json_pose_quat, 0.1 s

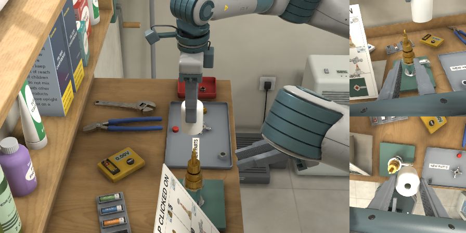R 691 12 1115, 0 -1 -100, 11 -99 1, 50. L 566 45 1010, 90 14 -42, 16 -99 0, 26. Base. Camera 554 853 1775, 16 -76 -62, -98 -20 -1
{"right": {"position": [0.691, 0.012, 1.115], "rotation": [0.004, 0.998, 0.057, -0.002], "gripper": 0.050}, "left": {"position": [0.566, 0.045, 1.010], "rotation": [0.041, -0.840, -0.067, -0.536], "gripper": 0.026}, "base": [0.000, 0.000, 0.000]}

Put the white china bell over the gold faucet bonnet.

{"right": {"position": [0.678, 0.058, 1.104], "rotation": [-0.001, 0.998, 0.065, -0.001], "gripper": 0.044}}
